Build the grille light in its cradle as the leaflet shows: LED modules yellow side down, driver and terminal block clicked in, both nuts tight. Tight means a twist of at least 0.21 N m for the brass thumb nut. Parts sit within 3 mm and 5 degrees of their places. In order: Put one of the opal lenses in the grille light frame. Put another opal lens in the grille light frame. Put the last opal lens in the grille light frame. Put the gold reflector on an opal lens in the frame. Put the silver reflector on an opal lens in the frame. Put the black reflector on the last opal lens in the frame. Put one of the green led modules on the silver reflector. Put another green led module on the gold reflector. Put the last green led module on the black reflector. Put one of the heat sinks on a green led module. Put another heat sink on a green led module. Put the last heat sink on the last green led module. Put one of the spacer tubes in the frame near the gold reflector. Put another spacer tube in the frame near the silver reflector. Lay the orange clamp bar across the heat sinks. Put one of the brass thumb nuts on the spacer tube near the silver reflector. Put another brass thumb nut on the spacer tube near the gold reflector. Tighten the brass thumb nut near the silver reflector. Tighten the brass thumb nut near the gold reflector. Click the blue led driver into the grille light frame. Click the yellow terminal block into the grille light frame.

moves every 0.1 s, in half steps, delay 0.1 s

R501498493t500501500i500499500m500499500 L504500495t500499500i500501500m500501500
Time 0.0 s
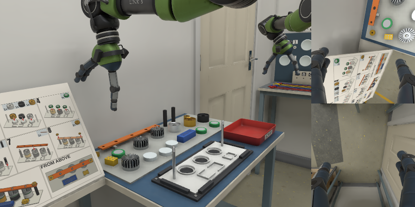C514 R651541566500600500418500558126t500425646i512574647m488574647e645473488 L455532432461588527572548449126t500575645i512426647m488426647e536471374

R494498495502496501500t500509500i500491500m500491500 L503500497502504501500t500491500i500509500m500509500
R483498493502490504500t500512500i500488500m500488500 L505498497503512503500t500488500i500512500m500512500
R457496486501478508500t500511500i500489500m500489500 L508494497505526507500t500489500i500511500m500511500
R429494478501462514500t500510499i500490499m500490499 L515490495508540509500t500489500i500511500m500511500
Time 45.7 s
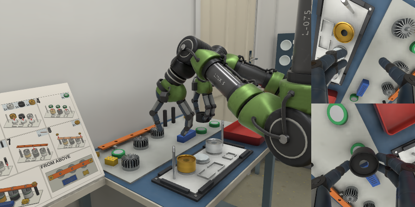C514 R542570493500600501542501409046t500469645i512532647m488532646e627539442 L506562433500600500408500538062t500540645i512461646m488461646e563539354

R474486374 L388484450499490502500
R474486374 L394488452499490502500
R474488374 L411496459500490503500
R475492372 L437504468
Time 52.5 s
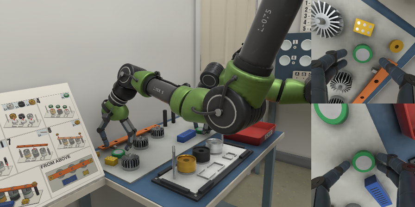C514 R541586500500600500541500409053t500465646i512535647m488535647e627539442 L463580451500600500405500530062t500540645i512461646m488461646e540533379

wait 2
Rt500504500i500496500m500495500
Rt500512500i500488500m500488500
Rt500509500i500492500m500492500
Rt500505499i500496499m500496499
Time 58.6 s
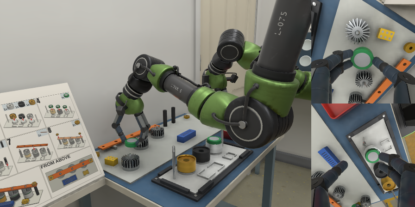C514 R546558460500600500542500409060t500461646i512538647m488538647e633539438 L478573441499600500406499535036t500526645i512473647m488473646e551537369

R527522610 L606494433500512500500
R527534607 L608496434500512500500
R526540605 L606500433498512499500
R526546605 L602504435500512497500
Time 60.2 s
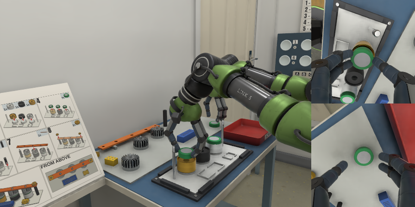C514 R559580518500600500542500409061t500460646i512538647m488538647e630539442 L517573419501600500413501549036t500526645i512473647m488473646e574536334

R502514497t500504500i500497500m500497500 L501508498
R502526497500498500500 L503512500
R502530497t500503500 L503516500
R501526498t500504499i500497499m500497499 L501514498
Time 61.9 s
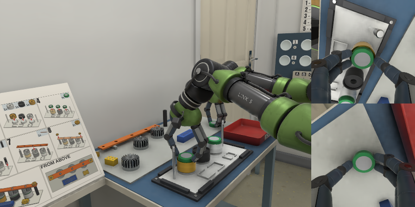C514 R559586518500600500542500409039t500472645i512528647m488528647e631539442 L517576420500600500413500549044t500530645i512470647m488470647e574536334

Li500490500
Ri500489497m500489497
Rt500512497
hold
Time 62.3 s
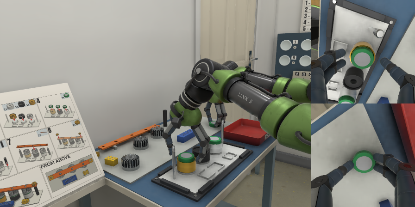C514 R559586518500600500542500409036t500474645i512527646m488527646e631539442 L517576420500600500413500549069t500544645i512458647m488457647e574536334

hold
R501488496 L501490498
R500474490 L496476499
R490458466 L472464505500496500500
R480446439501498498500 L440462512500488500500
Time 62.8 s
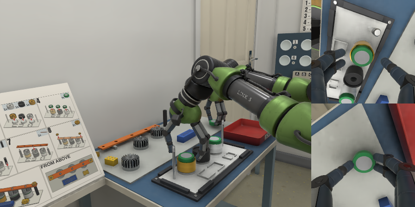C514 R559584518500600500542500409036t500474645i512527646m488527646e631539442 L516574420500600500413500549070t500544645i512457647m488457647e573536334

R469444412501494498500 L409474521500476500500
R465448397500492500500 L388492526500464500500
R461454386500490500500 L378506531500456500500
R459456385500488500500 L376514530499454502500
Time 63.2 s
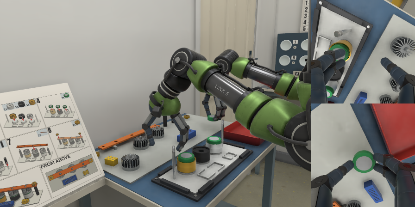C514 R554574503500600501545501411036t500474645i512527646m488527646e633539439 L500570424501600500406501535070t500544645i512457647m488457647e568539347

R458460382498488499500 L384520528500454503500
R460462381497488500500 L397526525500456503500
R458464379497488500500 L424528517500464503500
R458464379498488499500 L454526509500476503500
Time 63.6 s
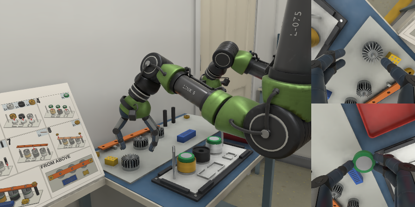C514 R547566483500600501552501414036t500474645i512527646m488527646e635539438 L480573429501600500400501508070t500544645i512457647m488457647e556539362

R459466378498488499500 L479518502499488502500
R459468378498488499500
R458476377499488502500
R458486377500488500500
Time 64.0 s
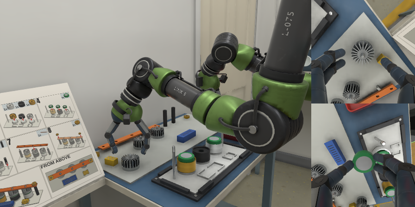C514 R539560462500600501558501418036t500474645i512527646m488527646e631539439 L476576430500600500400500500070t500544645i512457647m488457647e552538366

R456504378498488499500 L502502497502500501500
R459526385498488499500
R468554406498488499500
R477574432499490502500
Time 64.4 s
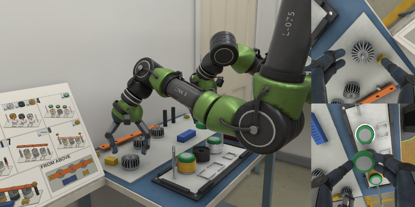C514 R532562441500600501564501423036t500474645i512527646m488527646e624538437 L476576430500600500400500500070t500544645i512457647m488457647e552538366

R488572462499492502500
R495556479499494502500
R499532492
hold
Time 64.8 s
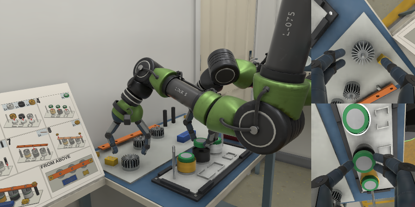C514 R530573435500600501567501426036t500474645i512527646m488527646e625539436 L476576430499600500400499500070t500544645i512457647m488457647e553538366

hold
hold
R502504497 L500516497501498498500t500497500i500503500m500503500
R502508497 L498532496t500496500
R502512497 L498540496t500497500m500503500
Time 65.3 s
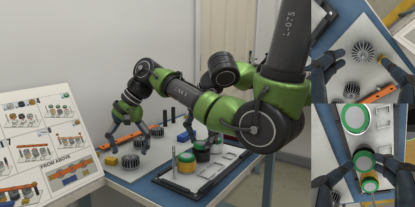C514 R530574435500600501567501426036t500474645i512527646m488527646e625539436 L476577430500600500400500499069t500544645i512458647m488457647e552538366

R502512497 L500538497t500495500i500504500m500504500
R501510496 L500528497t500499500i500501500m500501500
R501508496 L502518497500500500500
R501506496 L502510497t500502500
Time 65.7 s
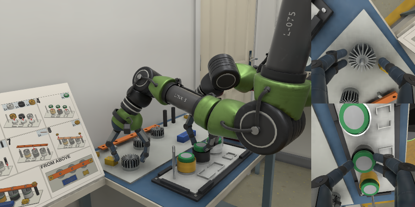C514 R530576435500600501567501426036t500474645i512527646m488527646e626539436 L475583430500600500400500499061t500539645i512461647m488461647e553538365

hold
L500502497
hold
hold
Rt500506499i500494499m500495499 Lt500492500i500508500m500508500
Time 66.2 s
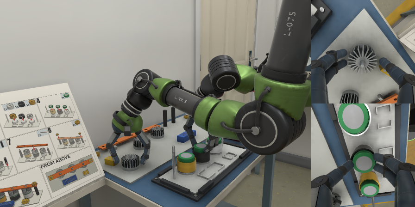C514 R530576434500600501567501426036t500474645i512527646m488527646e626539436 L475584430500600500400500499063t500541645i512461647m488461647e553538365

Rt500501500i500499500m500499500 Lt500498500i500501500m500501500
Rt500499500i500502500m500502500 Lt500493499i500506499m500506499
Rt500498500i500503500m500503500 Lt500495500i500505500m500505500
Rt500496500i500504500m500504500
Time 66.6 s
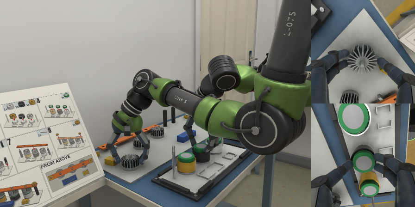C514 R530576434500600501567501426040t500472645i512529647m488529647e626539436 L475584430500600500400500499053t500535645i512465646m488465646e553538365

Rt500491500i500508500m500508500 Lt500501500i500499500m500500501
Rt500486500i500513500m500513500 Lt500494499i500505499m500504499
R500502497t500488500 Lt500487497i500510498m500510498
Lt500482496i500514497m500514497
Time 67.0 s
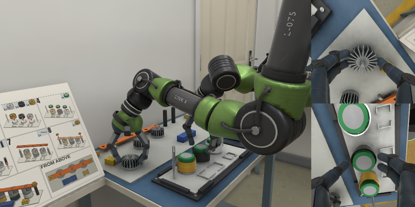C514 R530576434500600501567501426060t500461645i512538647m488538647e626539436 L475584430500600500400500499050t500534645i512467646m488467647e553538365

hold
Lt500483496i500515497m500514497
Rt500499500
R502494497
R501482498
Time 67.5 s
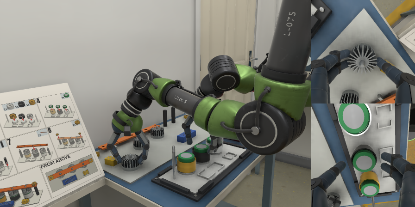C514 R530576435500600501567501426069t500456645i512543647m488543646e626539436 L475584430500600500400500499047t500532645i512468646m488468646e553538365

R492472511500502500500
R475464539500508500500
R459468569501520498500
R447478592501534498500
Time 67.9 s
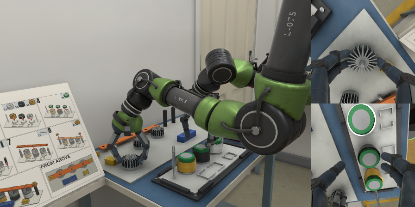C514 R528571439500600500565500424070t500456645i512543647m488543646e624538436 L476584430500600500400500499047t500532645i512468646m488468646e553538365

R439492606500546500500
R436502611500552500500
R435506613502554501500 L502494497
R437508613502554501500 L502482497
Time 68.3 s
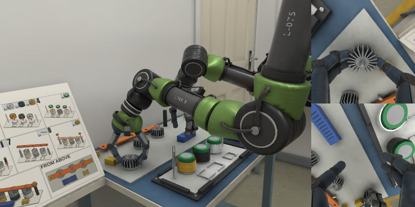C514 R517570458500600500542499409070t500456645i512543647m488543646e611536438 L475584430500600500400500499047t500532645i512468646m488468646e553538365

R437510613502556501500 L518466498500502500500
R437514613503556500500 L548454502500506500500
R439516606503554500500 L581450503500514500500
R444520600503552500500 L607454505500524500500
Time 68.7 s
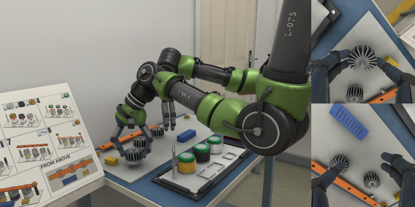C514 R505572478501600500509499400070t500456645i512543647m488543646e594530444 L480578431500600500400500501047t500532645i512468646m488468646e554538364

R455520581502546501500 L621460505500530500500
R471520555502534501500 L627468504500536500500
R485516528502520501500 L630474504498538499500
R496510509502510501500 L631478505500538497500
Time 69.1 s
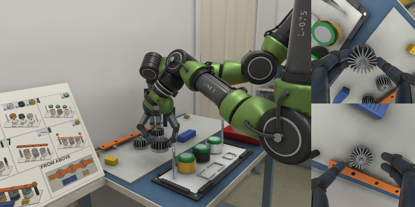C514 R497576492501600500483500401070t500456645i512543647m488543646e580520451 L501571433499600500402499519047t500532645i512468646m488468646e562539356

L629482505500538497500
L621488505501536498500
L600498505501532498500
L571508504500524497500
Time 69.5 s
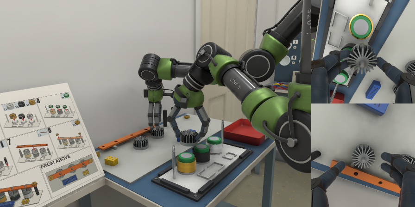C514 R497576493500600500480500402070t500456645i512543647m488543646e578519452 L523567434499600500409499541047t500532645i512468646m488468646e565539347

L540512502500516497500
R500500497 L518510498
hold
hold
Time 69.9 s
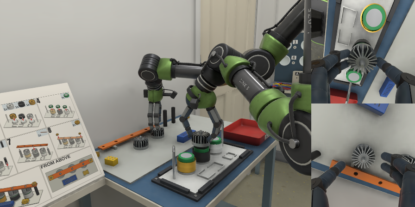C514 R496577493501600500480500402070t500456645i512543647m488543646e578519452 L530569435500600500413500549047t500532645i512468646m488468646e565538343

L502500497
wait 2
R504514498t500503500i500497500m500497500 L502506497
R505526496t500505500i500496500m500496500 L504510498
R505536496t500503500i500497500m500497500 L502514497
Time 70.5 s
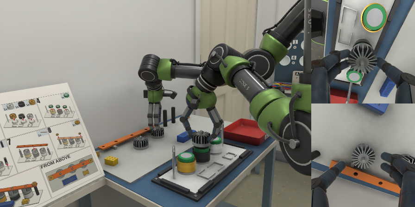C514 R496578493500600500480500402067t500457645i512542647m488542646e578519452 L530569435500600500413500549047t500532645i512468646m488468646e565538343

R505536496t500506500i500495500m500495500 L501514498
R502526497t500499500i500499500m500499500 L501514498
R502516497t500499500 L502514497
Rm500502500
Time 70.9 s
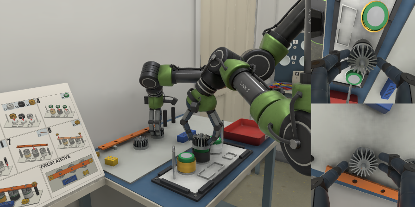C514 R497583493501600500480500402060t500461645i512538647m488538647e578519452 L530571435500600500413500549047t500532645i512468646m488468646e565538343

Ri500501500
Rm500501500
R502500497
hold
Rt500504500i500496500m500496500 L500502497t500487497i500511498m500511498
Rt500512500i500489500m500488500 Lt500496499i500504499m500504499
Rt500505500i500496500m500496500 Lt500501500i500499500m500499500
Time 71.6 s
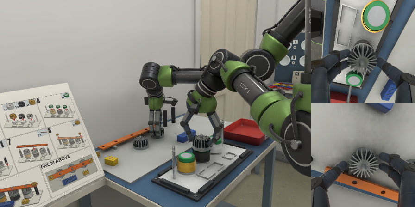C514 R497584493500600500480500402059t500461645i512537647m488538647e578519452 L530572435500600500413500549048t500532645i512468646m488468646e565538342

Rt500502500i500498500m500498500 Lt500502500i500498500m500498500
Rt500504499i500497499m500497499 Lt500503500i500497500m500497500
Rt500512498i500491499m500491499 Lt500504500i500496500m500496500
Rt500518495i500486497m500486497 Lt500506500i500495500m500495500
Rt500518495i500486497m500486497
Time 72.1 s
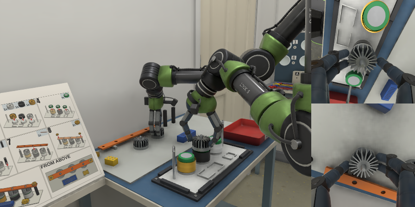C514 R497584493500600500480500402049t500467645i512533646m488533646e578519452 L530572435500600500413500549054t500536645i512464646m488465646e565538342

Ri500485497m500485497 L502502497
Lt500501501
R502498497 L502500497
R502488497 L502490497
R507474493 L499476494
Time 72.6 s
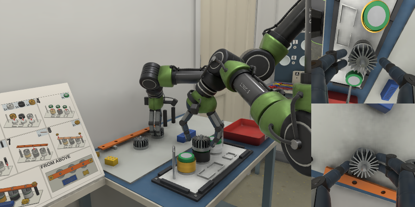C514 R497584493500600500480500402047t500468645i512532646m488533646e578519452 L530572435500600500413500549063t500541645i512461646m488461646e565538342

R526460474500496500500 L491458479
R548450453500492500500 L479446461502498501500
R569452434500484500500 L470448439
R582458423500478500500 L462458426
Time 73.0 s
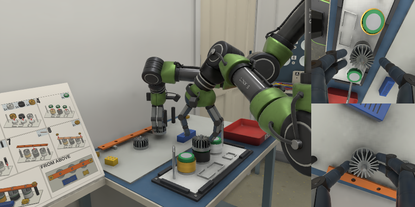C514 R500578490500600500482500402047t500468645i512532646m488533646e583523450 L528566432500600500413500549063t500540646i512461646m488461646e566538342

R587468415500472500500 L456468417
R589474413500470500500 L455480419
R590478414500470500500 L465494436
R590482414500470497500 L477508457
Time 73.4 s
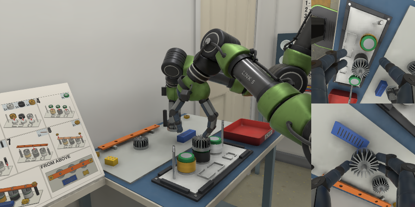C514 R515571476499600500497500400047t500468645i512532646m488533646e600532443 L521559419500600501412500548063t500540646i512461646m488461646e571537335

R590484414500468497500 L489512477
R589486413498468499500 L495508489499498502500
R586490416500470500500 L501504496
R580496422500472500500
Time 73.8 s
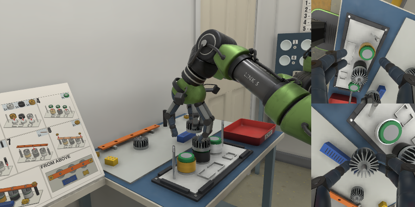C514 R531568461499600500517500401047t500468645i512532646m488533646e618538439 L518560414500600500412500548063t500540646i512461646m488461646e575536333

R560504440500478500500
R539510459498484499500
R519510479
hold
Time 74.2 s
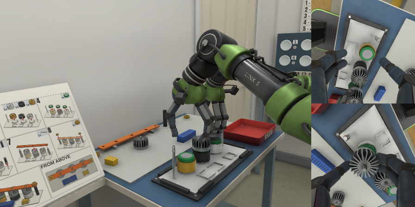C514 R543568451499600500531501405047t500468645i512532646m488533646e632539438 L518559413499600500412499548063t500540646i512461646m488461646e575536333

R502502494
hold
hold
hold
hold
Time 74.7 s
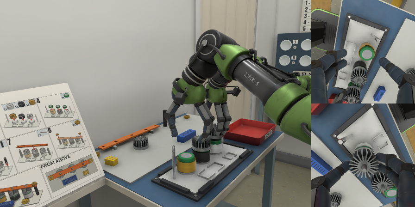C514 R544569450500600500532500405047t500468645i512532646m488533646e633539438 L518560414499600500412500548063t500540646i512461646m488461646e575536333

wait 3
R498506496
R498510496
R500512497
R501514496
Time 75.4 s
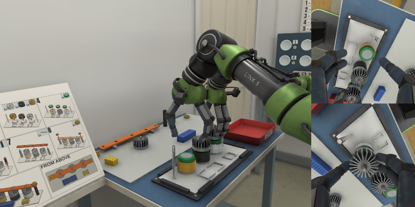C514 R544570450500600499532500405047t500468645i512532646m488533646e633539438 L518560414499600500412499548063t500540646i512461646m488461646e575536333

R501516496
R501514496
R501510496
hold
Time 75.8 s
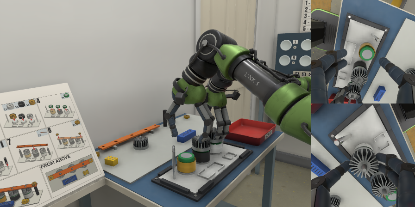C514 R544572450500600500532500405047t500468645i512532646m488533646e634539438 L518560414499600500412499548063t500540646i512461646m488461646e575536333

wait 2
R501502498t500508499i500492499m500492499 Lt500504500i500496500m500496500
Rt500501500i500499500m500499500
Rt500499500i500502500m500501500
Rt500498500i500503500m500503500
